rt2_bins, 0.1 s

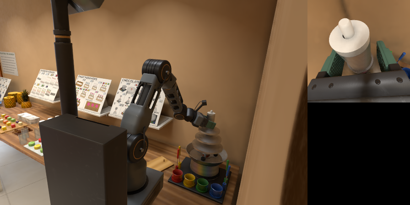R 546 -224 330, 47 -81 -34, -87 -50 0, 67. Base. Camera -481 -359 727, 86 42 -28, 44 -90 4

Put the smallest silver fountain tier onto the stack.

0 128 128 128 128 128 128 59 128 128 128
